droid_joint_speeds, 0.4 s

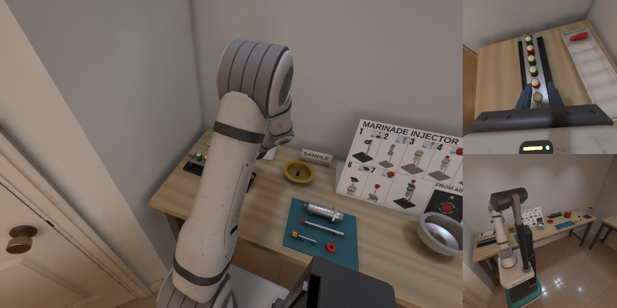R joints 95 28 114 53 53 -125, 157 -488 122, 63 -5 -77, -14 -99 -4, 31. Torso joints 516. Base. Head -67 43. Camera -45 74 693, 28 -67 -68, -92 -39 0

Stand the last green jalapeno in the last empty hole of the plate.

[-0.38, -0.23, -0.20, -0.55, -0.33, 1.27, 0.71, 0.000, 0.000, 0.000, 0.000, 0.00, 0.00]
